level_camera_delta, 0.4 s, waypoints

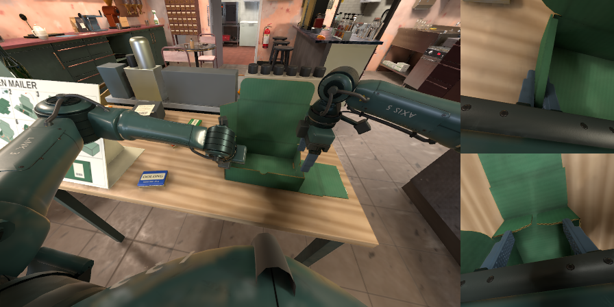R 219 321 329, -1 100 1, -21 0 -98, 78. L 1 382 383, 12 81 57, 98 0 -20, 9. Base. Head 11 43. Camera 407, 0 68 73, 100 0 0

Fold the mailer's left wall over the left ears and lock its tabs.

R520487480504478499447 L481499505502500500491 B500500500
